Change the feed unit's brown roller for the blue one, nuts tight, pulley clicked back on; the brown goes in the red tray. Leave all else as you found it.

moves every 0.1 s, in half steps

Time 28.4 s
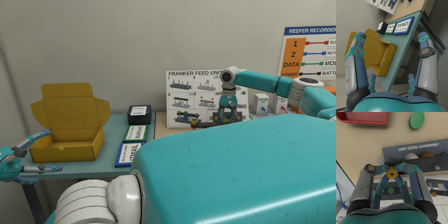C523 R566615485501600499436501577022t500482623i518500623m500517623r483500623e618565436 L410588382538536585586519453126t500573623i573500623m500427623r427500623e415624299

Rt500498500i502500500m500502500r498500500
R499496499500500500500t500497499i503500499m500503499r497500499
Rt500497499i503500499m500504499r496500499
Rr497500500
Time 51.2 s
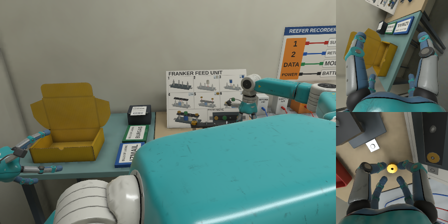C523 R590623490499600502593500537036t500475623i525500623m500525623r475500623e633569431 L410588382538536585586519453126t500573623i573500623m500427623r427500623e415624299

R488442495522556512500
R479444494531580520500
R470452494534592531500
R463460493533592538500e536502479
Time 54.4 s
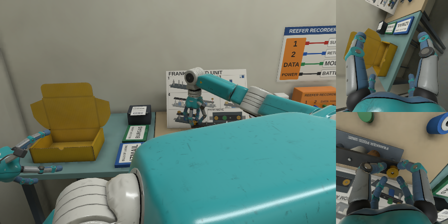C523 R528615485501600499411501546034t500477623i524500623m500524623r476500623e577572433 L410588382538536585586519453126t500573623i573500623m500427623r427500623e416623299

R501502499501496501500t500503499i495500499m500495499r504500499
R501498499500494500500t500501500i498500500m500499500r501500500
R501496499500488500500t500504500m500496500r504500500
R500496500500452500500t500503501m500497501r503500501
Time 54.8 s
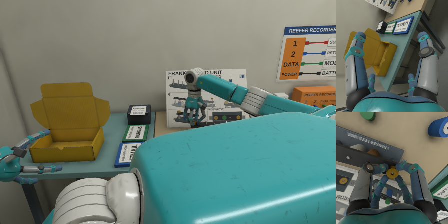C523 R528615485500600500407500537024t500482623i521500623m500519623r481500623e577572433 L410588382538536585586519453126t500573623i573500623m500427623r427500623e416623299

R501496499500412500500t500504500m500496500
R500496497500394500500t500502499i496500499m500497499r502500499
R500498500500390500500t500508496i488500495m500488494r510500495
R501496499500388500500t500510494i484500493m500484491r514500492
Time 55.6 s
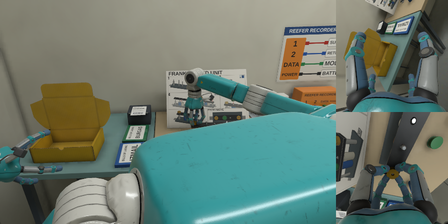C523 R528615485500600499468499405020t500484622i518500622m500518623r484500622e579570434 L410588382538536585586519453126t500573623i573500623m500427623r427500623e416623299

R503494500500390500500t500513493i482500490m500479488r518500490
R503494500501390499500e501502501
R504494501501390499500i482500491
R504494501500390500500
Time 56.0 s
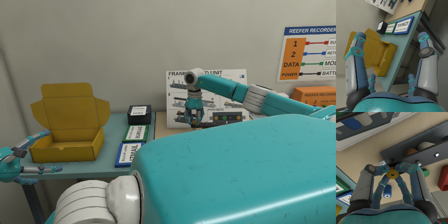C523 R527615485500600499548499412020t500484622i518500622m500518622r484500622e579569434 L410588382538536585586519453126t500573623i573500623m500427623r427500623e415624299

R504494501500390500500
R506494503500390500500
R506494503500390500500
R504494504500390500500
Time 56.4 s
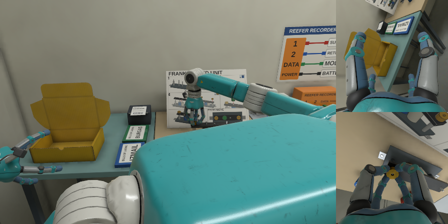C523 R528615484500600499597499476020t500484622i518500622m500517622r484500622e579568434 L410588382538536585586519453126t500573623i573500623m500427623r427500623e415624299

R504494504503390500500
R504492504503390500500
R504494504500390500500
R503494506500390500500
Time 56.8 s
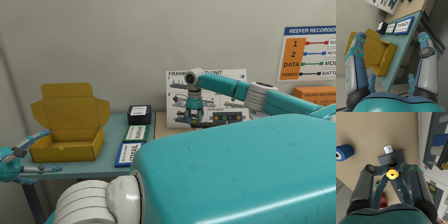C523 R528615484501600499583500555020t500484622i518500622m500517622r484500622e579567435 L410588382538536585586519453126t500573623i573500623m500427623r427500623e415624299

R503492506500390500500i483501491m499480488
R503492506501390501500m499480488
R502492504501390501500m499480489
R502492504501390501500m498480489
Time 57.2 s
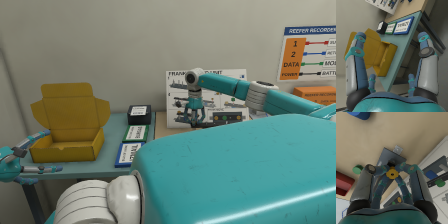C523 R528615484500600499516501599020t500484622i518500622m500517622r484500622e580566435 L410588382538536585586519453126t500573623i573500623m500427623r427500623e415624299

R500492506503390500500m498480489r517500491
R500492506503390500500m498480489
R500492503500396500500t500511495i487500494m499485492r513500493e493502499
R500492503500432500500t500504498i495500498m499495498r505500498
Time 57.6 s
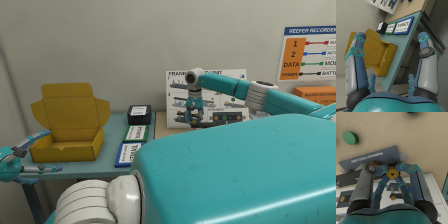C523 R528615484501600499443501582020t500483623i518500622m500517622r485500622e580566435 L410588382538536585586519453126t500573623i573500623m500427623r427500623e415624299

R500494503501472501500t500499500i501500500m500501500r499500500
Rt500498500i501500500m500502500r498500500
Rt500497500i502500500m500503500r496500500
Rt500497500i503500500m500504500r496500500
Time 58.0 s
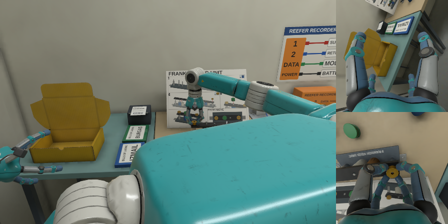C523 R528615485500600500438500578026t500480623i521500623m500519623r482500622e580566435 L410588382538536585586519453126t500573623i573500623m500427623r427500623e415624299

Rt500498499i503500499m500503500
Ri502500499
R499496499500508500500t500498500i500500499m500502500r497500500
R499496499500544500500i500500501
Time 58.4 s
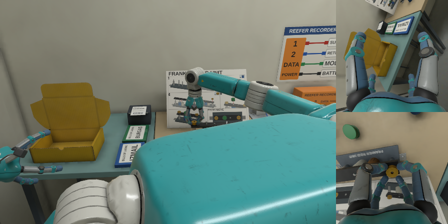C523 R528615485500600500443500582031t500478622i523500622m500522623r479500622e580566435 L410588382538536585586519453126t500573623i573500623m500427623r427500623e415624299

R500496497500582500500t500498501i501500501r497500501
R500498497500600500500m500501501
R501498499500604500500
R501498499500604500500m500501500
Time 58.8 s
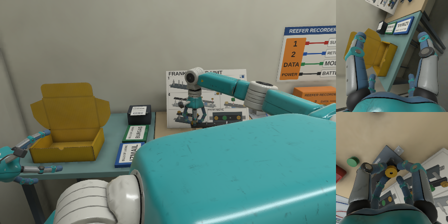C523 R528615485500600499513501599034t500476623i524500623m500524623r476500623e579566434 L410588382538536585586519453126t500573623i573500623m500427623r427500623e415624299

R501498499500604500500
R500498497500604500500
R500498497501604501500
R501496499501604501500
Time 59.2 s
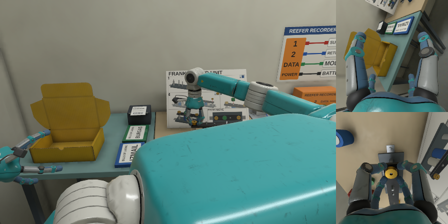C523 R528615485500600500579500561034t500476623i524500623m500524623r476500623e580567435 L410588382538536585586519453126t500573623i573500623m500427623r427500623e415624299

R501496499500604500500
R500496497500604500500
R499496499500604500500e494510497
R501498499500604500500
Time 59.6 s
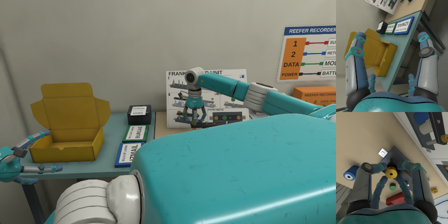C523 R528615485500600499599500488034t500476623i524500623m500524623r476500623e579568434 L410588382538536585586519453126t500573623i573500623m500427623r427500623e415624299

R501500499500604500500
R501498499501604499500
R501496499500604500500
R500496497501604501500
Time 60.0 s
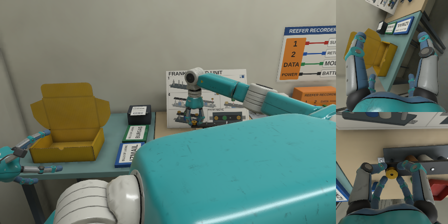C523 R528615485500600499562499421034t500476623i524500623m500524623r476500623e579569434 L410588382538536585586519453126t500573623i573500623m500427623r427500623e415624299

R501498499500604500500
R501498499500604500500
R499496499500604500500
R500496497501604499500
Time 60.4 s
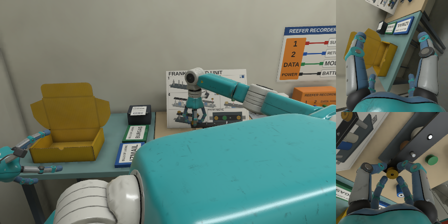C523 R528615485500600499489499401034t500476623i524500623m500524623r476500623e579569434 L410588382538536585586519453126t500573623i573500623m500427623r427500623e415624299

R500496497501604499500
R500498497500604500500
R500498500501604501500
R500498500501604501500e499510499
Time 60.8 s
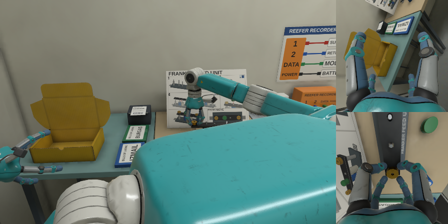C523 R528615485500600500428500430034t500476623i524500623m500524623r476500623e579570434 L410588382538536585586519453126t500573623i573500623m500427623r427500623e415624299

R500498497500604500500t500504500i497500500m500497500r504500500
R500498497500604500500t500505500i496500500m500491500r505500500
R501496499500598500500t500505500i496500500m500496500r505500500
R501496499500558500500t500505500i496500500m500495500r505500500
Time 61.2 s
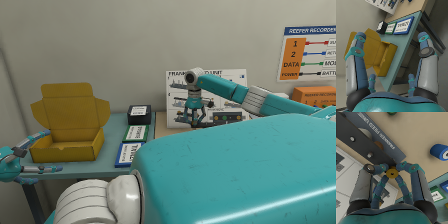C523 R528615485500600499400500505025t500481623i520500623m500519623r481500623e578571434 L410588382538536585586519453126t500573623i573500623m500427623r427500623e415624299

R501498499500510500500t500505500i496500500m500496500r505500500
R500496497500454500500t500501500i496500500
R501496499500410500500t500504498i496500498m500496498r504500498
R500498500500392500500t500509495i489500494m500488493r513500493
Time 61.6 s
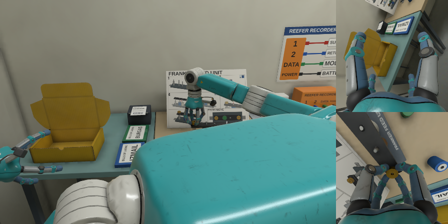C523 R528615485500600500404500473023t500482624i519500623m500518624r482500624e578571434 L410588382538536585586519453126t500573623i573500623m500427623r427500623e415624299

R501498499500390500500t500515492i482500490m500481489r520500489
R501496499500388500500t500516492i480500489m500479488r521500488
R501496499500388500500e499500501
R501494499500388500500t500514493
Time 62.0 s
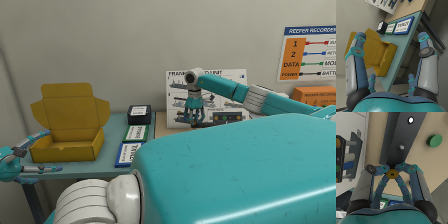C523 R528615485500600500465500406020t500484623i517500622m500517622r484500623e579570434 L410588382538536585586519453126t500573623i573500623m500427623r427500623e415624299

R501494499500388500500
R501494499500390500500
R501494499500390500500
R503494500500388500500
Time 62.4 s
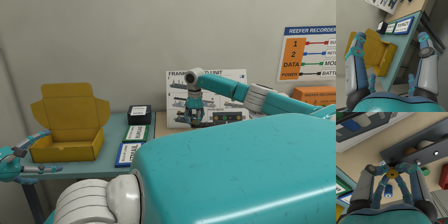C523 R528615484500600499545499411020t500484623i517500622m500517622r484500623e579569434 L410588382538536585586519453126t500573623i573500623m500427623r427500623e415624299

R503494500500388500500
R503494500500388500500
R501494501500388500500
R501494501500388500500
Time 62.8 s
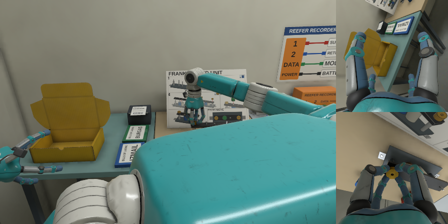C523 R528615484500600499593499465020t500484623i517500622m500517623r484500623e579568434 L410588382538536585586519453126t500573623i573500623m500427623r427500623e415624299

R501494501500388500500
R501494501501390501500
R501494501501390501500e504502501
R501494501500388500500
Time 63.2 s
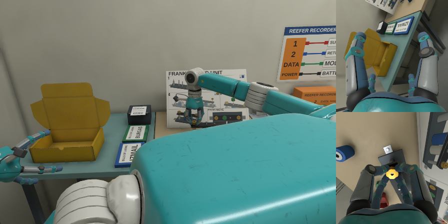C523 R528615484500600499584501554020t500484623i517500622m500517622r484500623e580567435 L410588382538536585586519453126t500573623i573500623m500427623r427500623e415624299

R500494503501388499500
R500494503501388499500
R500494503500388500500
R500494503500388500500
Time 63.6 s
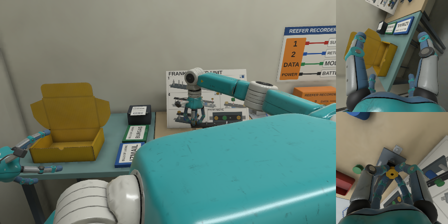C523 R528615484501600499516501599020t500483623i517500622m500517622r484500623e579566434 L410588382538536585586519453126t500573623i573500623m500427623r427500623e415624299

R499494501501388501500
R499494501501388501500
R499494501500396500500t500511494i486500493m500485492r516500492
R499494501500434500500t500504498i495500498m500495498r505500498
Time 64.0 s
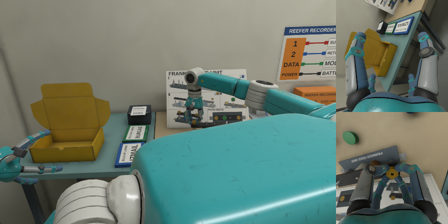C523 R528615484501600499442501582020t500483623i518500622m500517622r484500623e580566435 L410588382538536585586519453126t500573623i573500623m500427623r427500623e415624299

R499494501501472501500t500499500i501500500m500501500r499500500
R500494500t500498500i502500500m500502500r498500500
Rt500497500i503500500m500503500r497500500
Rt500497500i503500500m500504500r496500500
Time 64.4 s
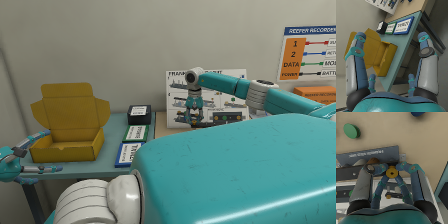C523 R528614485500600500437500578026t500479624i521500623m500519623r481500623e580565435 L410588382538536585586519453126t500573623i573500623m500427623r427500623e415624299

Rt500495499i505500500m500505500r495500500
Ri503500500
Rt500498500r497500500
R500498497500512500500
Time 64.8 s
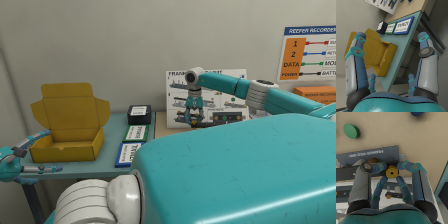C523 R528614485500600500438500579034t500475623i524500623m500523623r477500623e580565435 L410588382538536585586519453126t500573623i573500623m500427623r427500623e415624299

R500498497500552500500
R501498499500588500500
R500496500500602500500e494508497
R500496500500604500500
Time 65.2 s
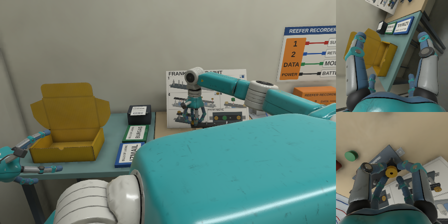C523 R528614485500600500497500600034t500476623i524500623m500524623r476500623e580566435 L410588382538536585586519453126t500573623i573500623m500427623r427500623e415624299

R501498499500604500500
R500498497501604501500
R500498497501604501500
R501496499500604500500
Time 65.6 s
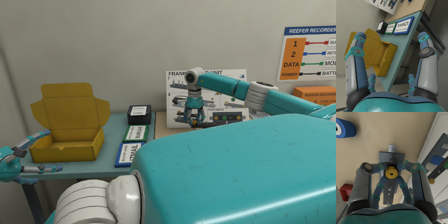C523 R528615485500600500568500573034t500476623i524500623m500524623r476500623e580567435 L410588382538536585586519453126t500573623i573500623m500427623r427500623e415624299

R501496499500604500500
R499496499501604501500
R500498497501604501500
R501498499500604500500
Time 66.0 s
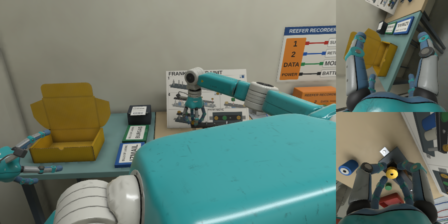C523 R528615484500600500600500504034t500476623i524500623m500524623r476500623e580567435 L410588382538536585586519453126t500573623i573500623m500427623r427500623e415624299

R501498499500604500500
R499496499500604500500e496510496
R501496499500604500500
R501498499500604500500
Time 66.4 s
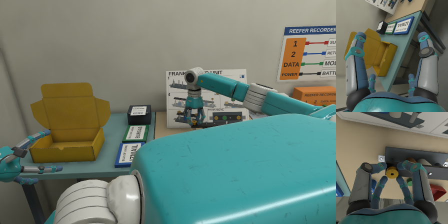C523 R528614485500600499574499432034t500476623i524500623m500524623r476500623e579568434 L410588382538536585586519453126t500573623i573500623m500427623r427500623e415624299

R501498499500604500500
R500498497500604500500
R500498497501602499500
R501498499501602499500
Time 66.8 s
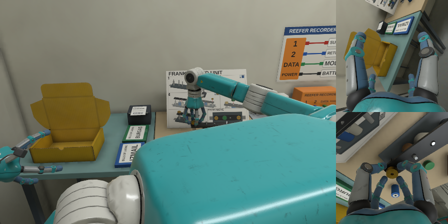C523 R528615484501600499505499400034t500476623i524500623m500524623r476500623e579569434 L410588382538536585586519453126t500573623i573500623m500427623r427500623e415624299

R501496499501604501500
R500496500501604501500
R500496500500604500500
R500498497500604500500
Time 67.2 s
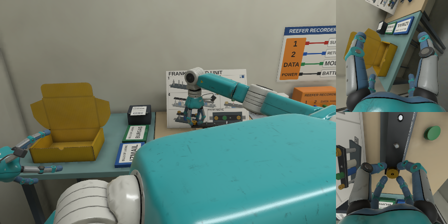C523 R528614485500600499433500425034t500476623i524500623m500524623r476500623e579569434 L410588382538536585586519453126t500573623i573500623m500427623r427500623e415624299

R500498497500604500500e497512497
R501498499500604500500t500506500i495500501m500496501r505500500
R500498497500604500500i491500501
R501496499501590499500t500506500i496500500m500496500r505500500
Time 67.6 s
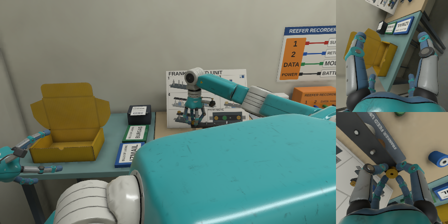C523 R528614484500600500400500493027t500480624i520500624m500521624r480500623e578571434 L410588382538536585586519453126t500573623i573500623m500427623r427500623e415624299

R501496499500550500500t500506500i494500500m500494500r506500500
R499496499500500500500t500502499i496500498m500497499r502500499
R499498499500444500500t500506497i490500496m500491496r508500496
R499498499500406500500t500509494i485500492m500487493r512500493
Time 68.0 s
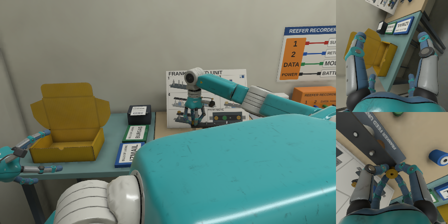C523 R528615484501600499402501478022t500482623i518500623m500518623r482500623e578571434 L410588382538536585586519453126t500573623i573500623m500427623r427500623e415624299

R500496500500390500500t500511494i484500492m500486493r515500492
R500496500500388500500i483500492
R500494500500388500500t500512494i482500490m500484492r516500492
R500494500499388501500t500513494i480500489m500482491r518500491
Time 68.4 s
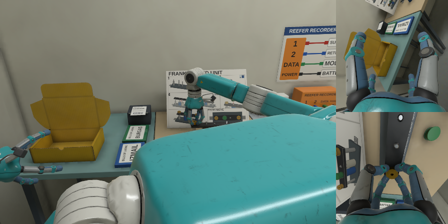C523 R528615484501600499451500413021t500483622i517500623m500517622r483500622e578570434 L410588382538536585586519453126t500573623i573500623m500427623r427500623e415624299

R500494500500388500500t500514493i479500488m500481490r519500490
R500494500500388500500r518500490
R501494499500388500500
R501494499500390500500
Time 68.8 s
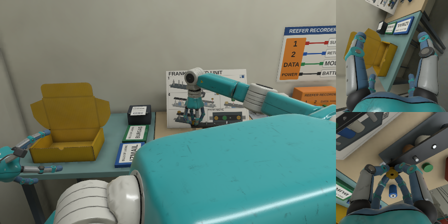C523 R528615484501600499532499405020t500483622i517500623m500517622r483500622e579568434 L410588382538536585586519453126t500573623i573500623m500427623r427500623e415624299

R500494500500390500500
R500494500499388501500e500502497
R501494499500388500500
R501494499500388500500
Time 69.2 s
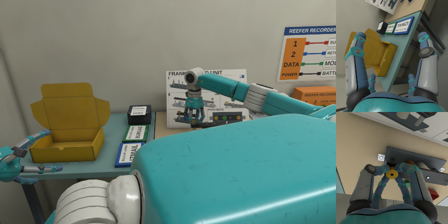C523 R528615484500600499587499450020t500484622i517500623m500517622r483500622e579568434 L410588382538536585586519453126t500573623i573500623m500427623r427500623e415624299

R500494500500388500500
R500494500500388500500t500512493i480500489m500482490r517500491
R500494500500388500500t500512494i481500490
R500494500500390500500t500513493i480500489m500481490r519500490
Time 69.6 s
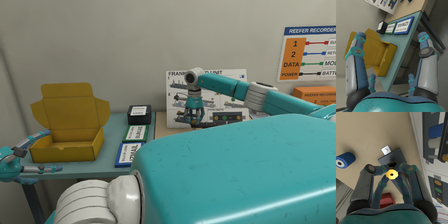C523 R528615484501600500591500541020t500483622i516500623m500517622r483500622e579567434 L410588382538536585586519453126t500573623i573500623m500427623r427500623e415624299

R500494500500390500500
R500494500500388500500
R500494500500388500500
R500494500500388500500
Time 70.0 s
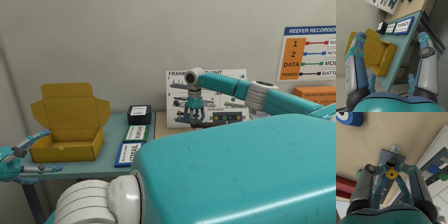C523 R528615484500600500531500595020t500483622i516500623m500517622r483500622e580566435 L410588382538536585586519453126t500573623i573500623m500427623r427500623e415624299

R500494500500388500500
R500494500500388500500
R500492500500388500500
R500492500500402500500t500509496i486499494m500488494r513499494
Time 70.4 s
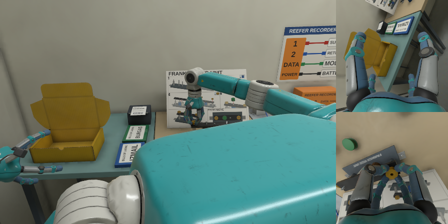C523 R528615484500600499459501591020t500483623i516500623m500517622r483500622e580565435 L410588382538536585586519453126t500573623i573500623m500427623r427500623e415624299

R500494500500442500500t500502499i497500499m500497499r503500499
R500494500500478500500t500499500i501500500m500501500r499500500
Rt500498500i502500500m500502500r498500500
Rt500497499i503500499m500503499r497500499
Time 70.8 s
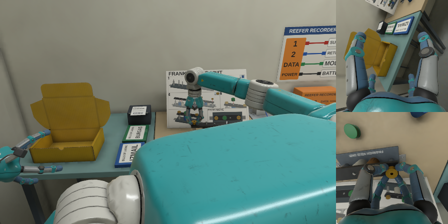C523 R528614484500600499436501577025t500480623i519500623m500519623r481500623e580565435 L410588382538536585586519453126t500573623i573500623m500427623r427500623e415624299

Rt500497499i503500499m500504499r496500499
Rm500504500r497500500
R501498499500512500500i503500500
R501498499500552500500t500499501m500502501r498500501
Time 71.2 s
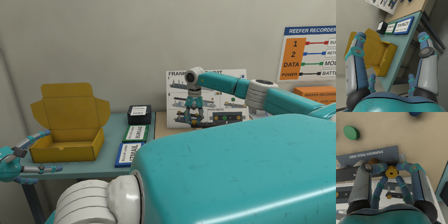C523 R528614485500600499439501579031t500478622i522500623m500522622r478500622e580565435 L410588382538536585586519453126t500573623i573500623m500427623r427500623e415624299

R501498499500588500500t500499501i502500501m500502501e499512499
R501496499500602500500t500499501
R500498497500604500500t500499500i501500500
R500498497501604499500
